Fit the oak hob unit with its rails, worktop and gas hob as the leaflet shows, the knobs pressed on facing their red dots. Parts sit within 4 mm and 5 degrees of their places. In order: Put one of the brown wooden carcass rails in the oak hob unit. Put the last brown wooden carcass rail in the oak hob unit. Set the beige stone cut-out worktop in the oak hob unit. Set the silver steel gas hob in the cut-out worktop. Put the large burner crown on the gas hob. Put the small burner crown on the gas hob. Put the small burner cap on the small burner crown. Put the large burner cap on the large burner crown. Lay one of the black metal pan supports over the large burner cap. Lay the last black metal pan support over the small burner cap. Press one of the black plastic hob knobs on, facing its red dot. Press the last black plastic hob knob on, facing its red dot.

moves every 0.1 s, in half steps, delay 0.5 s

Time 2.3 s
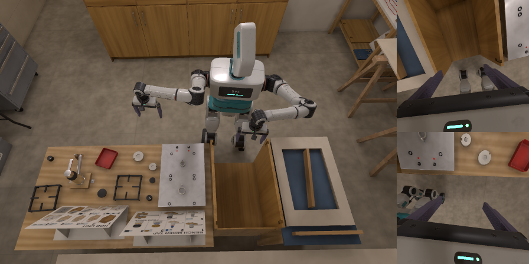C562 R417807446500600500401500510128e492743436 L569805399500600500401500511128e638755422

hold
R500494500 L500494500
R500482500e500482500 L500482500e500482500
R500464500e500464500 L500464500e500464500
R500452500e500454500 L500452500e500454500
R500448500e500454502 L500448500e498454500
R500452500e500456502 L500454500e498456500
R500458500e500460500 L500460500e500458500
R500468500e500462498 L500468500e502462500
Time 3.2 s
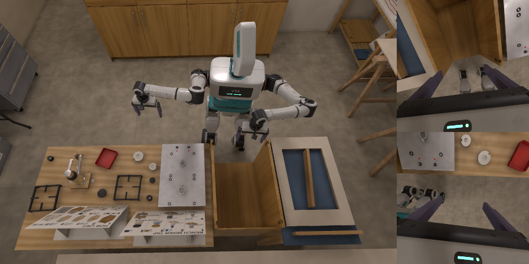C562 R417803446500600500401500510128e492742436 L569802399500600500401500511128e638753422

R500484500e500472498 L500482500e502474498
R500496500
hold
hold
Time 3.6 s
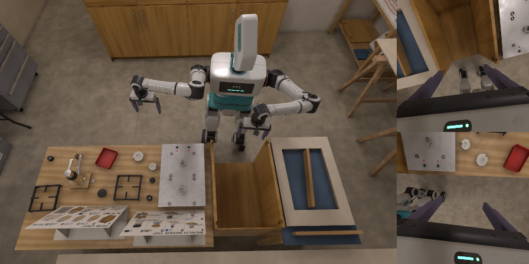C562 R417793446500600500401500510128e492732436 L569792399500600500401500511128e638743422

hold
hold
hold
L496502502502500502500
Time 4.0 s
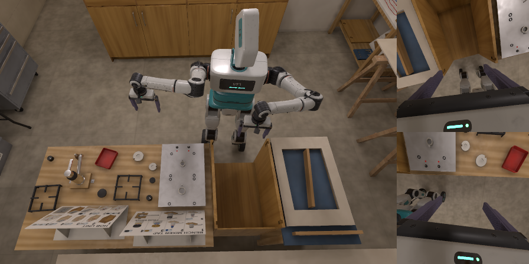C562 R417790446500600500401500510128e492726436 L569788399500600500401500511128e638738422

L490504503503500506500
L484508502505498511500e504502500
L478512502507498513500e506504501
L472514503508496517500e508510499
L465516505510496521500e510512499
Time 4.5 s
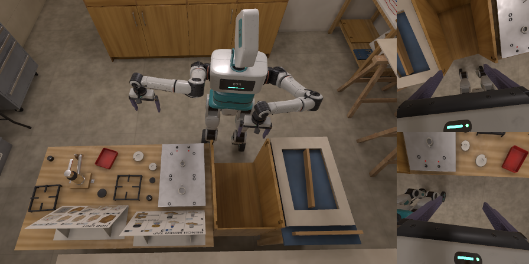C562 R417789446500600500401500510128e492726436 L569788399500600500401500511128e638738422

L461514504512494525500e512514499
L455512504516492528500e514518499
L449508503517488532500e514518499
L447502503519484536500e522520502
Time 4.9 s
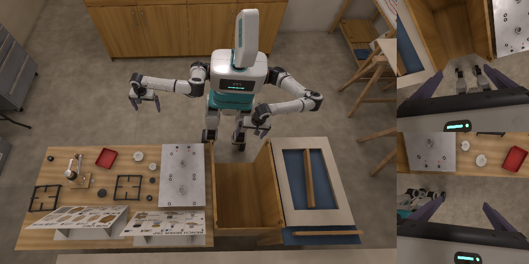C562 R417789446500600500401500510128e492726436 L564790400492600505401491509128e640739421

L447490503522480540500e531522507
L452472502528472545500e537520511
L460454500536466548500e545522516
L470436497540464548500e550518523
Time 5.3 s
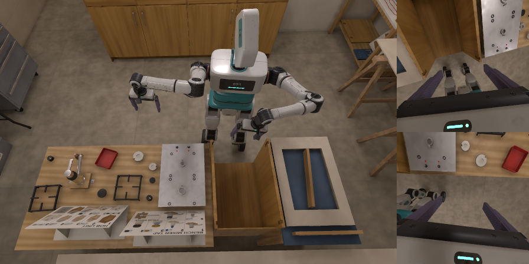C562 R417789446500600500401500510128e492726436 L557793401475596512403475503128e641742421

L483422490542462546500e552516527
L496412482546460546500e553516531
L511402471550458547500e559522538
L524398456554456547500e558524542
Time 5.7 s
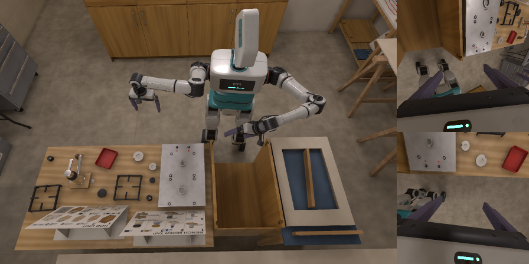C562 R417790446500600500401500510128e492726436 L545791401446581522416449482128e647746422

L540398441556454549500e556520545
L559404427560452550500e555518551
L578412415562450550500e553520555
L599424405563450552500e551522559
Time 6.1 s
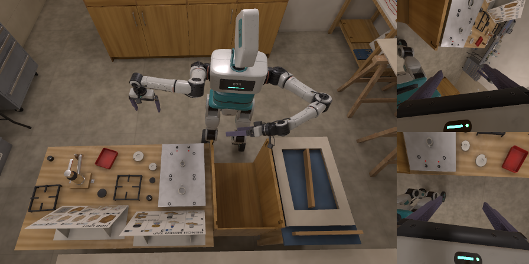C562 R417789446500600500401500510128e492726436 L541774399416549522448437442128e659749428

L620444401567450552500e547524561
L638464398569450553500e544526564
L652490404571452553500e540526566
L663514409575452555500e534520567
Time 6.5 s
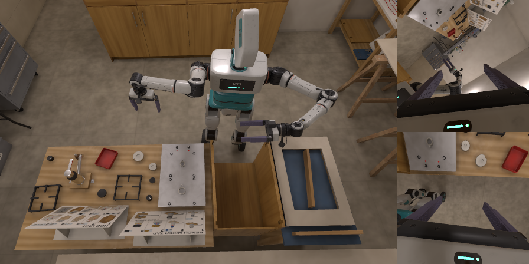C562 R417790446500600500401500510128e492726436 L552750384400505496502465406128e674755441

L673540410579450558500e528520563
L679566410587448562500e521520552
L677586416592448567500
L663596433590450569500
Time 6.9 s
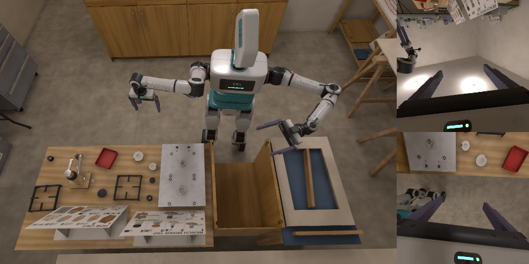C562 R417789446500600500401500510128e492726436 L575740365410482460538515409128e681758451

L643598453584452568500
L623602477580452568500
L602602500576452567500
L582600522574454565500
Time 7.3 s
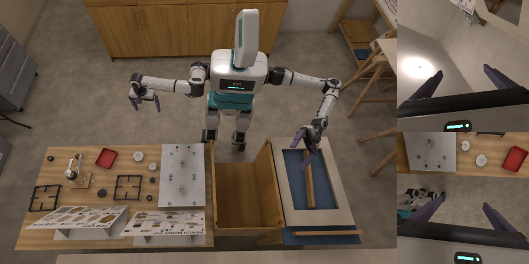C562 R417789446500600500401500510128e492726436 L617751343446490416539585465128e688763466

L560596542570456563500
L541586556569460559500
L526574563565462552500
L516560562562464544500
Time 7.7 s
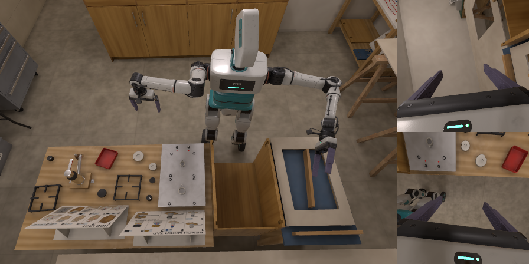C562 R417789446500600500401500510128e492726436 L644770334472524407497597525128e689763467

L513548553557466533500
L514538543552470521500
L521530534549472511500
L524522524544472502500
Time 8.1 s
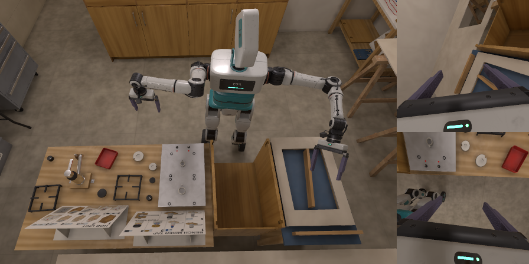C562 R417789446500600500401500510128e492726436 L658791343480560423443557559128e688763467

L526512521541472494500
L524504520537474491500
L522496520533476491500
L518494522529478491500
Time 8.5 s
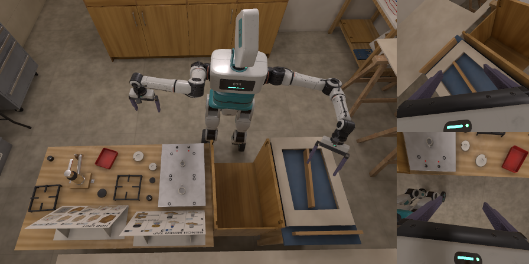C562 R417789446500600500401500510128e492726436 L662802355478583449418512556128e687761462

L514490521525480490500
L512488519521482492500
L508486517517484494500
L507488515515486493500
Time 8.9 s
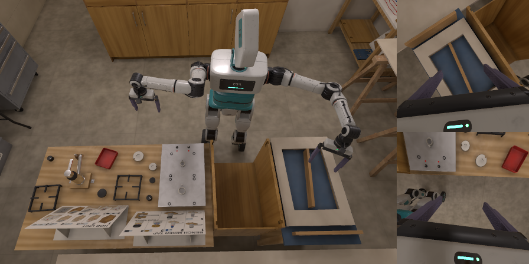C562 R417789446500600500401500510128e492726436 L667805360487595473408498539128e681757451

L505490513513488495500
L503492508508492497500
L501494506504496498500
hold
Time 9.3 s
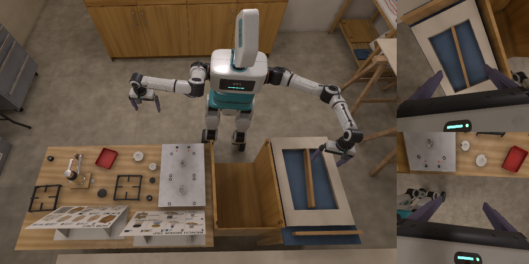C562 R417789446500600500401500510128e492726436 L671803365496600492402498521128e675753443

hold
L500520500500500498460
L500544500500500498460
L500570500500500500460
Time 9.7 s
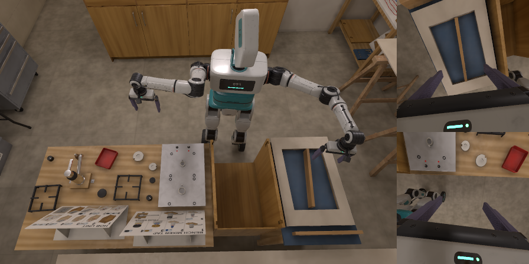C562 R417789446500600500401500510128e492726436 L671801367499600500401500514128e672751440

L500590500
L502604500
L502606500500500500460
L500604500500500500460
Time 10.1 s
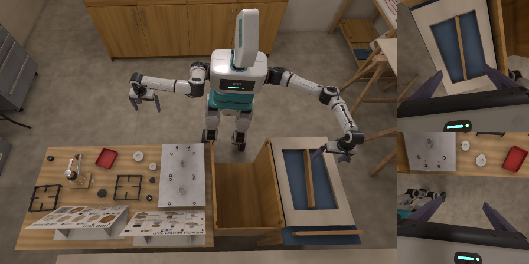C562 R417789446500600500401500510128e492726436 L671803367501600500401501513128e673753441

L500596500498500502473
L500576500
L500552500500500500500
L500526498
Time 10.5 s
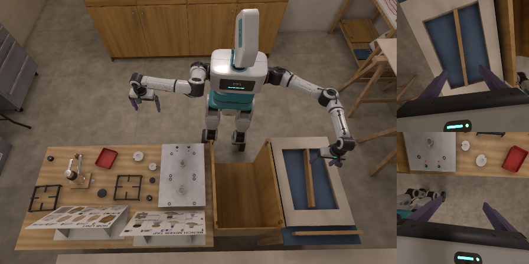C562 R417789446500600500401500510128e492726436 L671821367500600500401500513088e675759442

hold
hold
hold
hold
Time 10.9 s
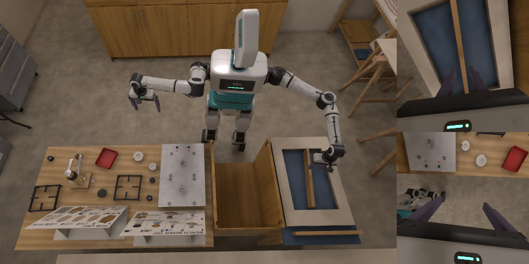C562 R417789446500600500401500510128e492726436 L672843367500600500401500513042e675767442

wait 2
L500514502
L500528502
L500540502
L500542500
L500544500e494506495
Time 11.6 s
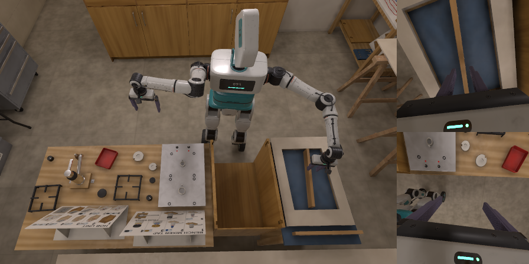C562 R417789446500600500401500510128e492726436 L672845367500600500401500513042e675768442

L500544500498500500500e496508496
L500542500
L500540500
L500532498
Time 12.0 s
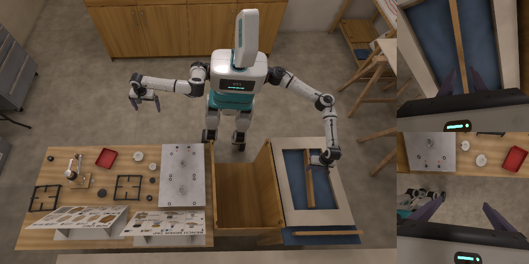C562 R417789446500600500401500510128e492726436 L672850368500600500401500513042e675770441

L500524498
hold
L500502500
hold
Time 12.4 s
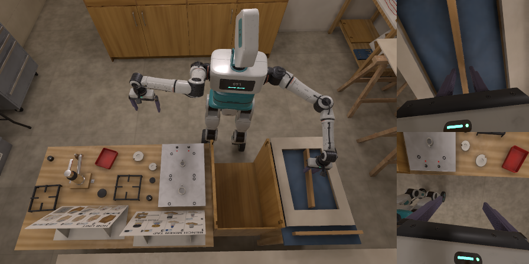C562 R417790446500600500401500510128e492726436 L672860368500600500401500513042e674772440

hold
L500500500500500500460
L500500500500500500460
L500500500500500500460
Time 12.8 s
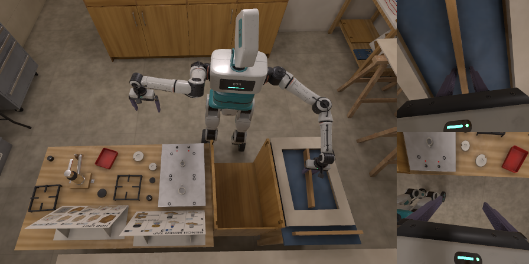C562 R417789446500600500401500510128e492726436 L672865367500600500401500513042e673775439

L500500500500500500460
hold
hold
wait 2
L500480500
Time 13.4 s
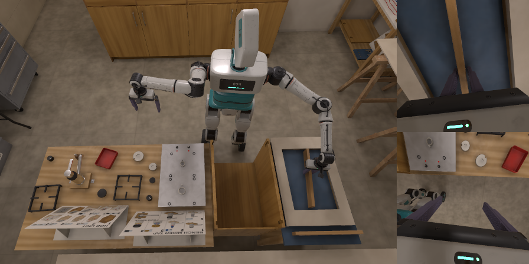C562 R417789446500600500401500510128e492726436 L672865367500600500401500513018e673775439

L500456500
L500424498
L498400502500502500500
L485390507500506500500
Re500500500 L466396515500514500500e514460519
L435426530500526500500e516468524
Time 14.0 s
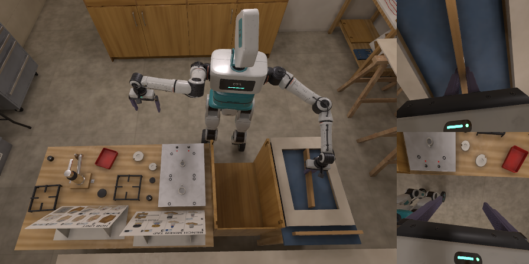C562 R417789446500600500401500510128e492726436 L672862367500600500401500514018e674773440

L405460545500538502500
L393484552502544502500
L389494552502544502500
L389500552502544502500
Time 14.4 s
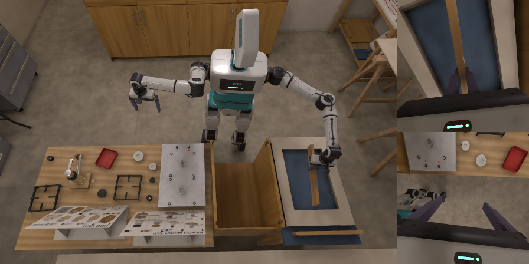C562 R417789446500600500401500510128e492726436 L670841369501600500401501517018e677765444

L387500554500544502500e493498489
L387500554500546502500e486492481
L389500552502546502500
L389500552502544502500
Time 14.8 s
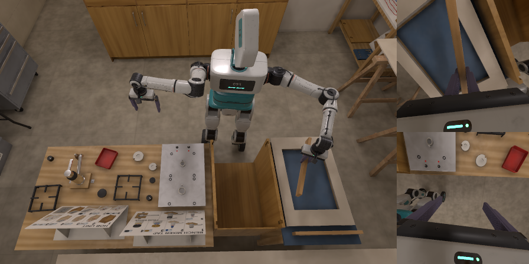C562 R417789446500600500401500510128e492726436 L653833377500600499408501540018e679763447

L389498554500544502500
L389500554500544500500
L389500552502544500500e447492445
L389500552502544502500e437488444
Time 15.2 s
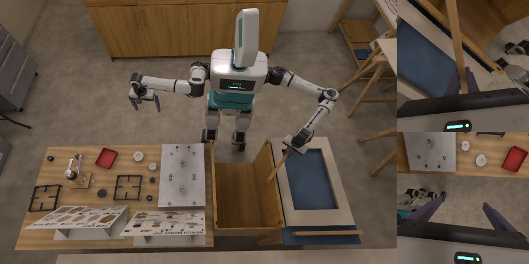C562 R417790446500600500401500510128e492726436 L625833390500600499430501572018e677763443

L391498552500544502500
L393506552500544502500
L399514547502540502500
L433530532502526502500
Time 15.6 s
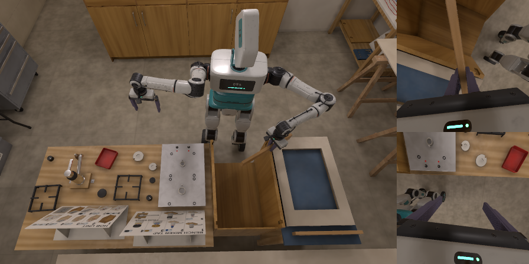C562 R417789446500600500401500510128e492726436 L604833400501600499454501589018e670763436

L471538513500512504500
L494528503
hold
L500498500500500500500
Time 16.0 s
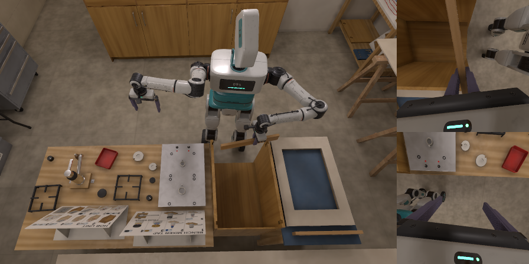C562 R417789446500600500401500510128e492726436 L578835413501600500490500600018e649762420

L500498500
hold
hold
hold
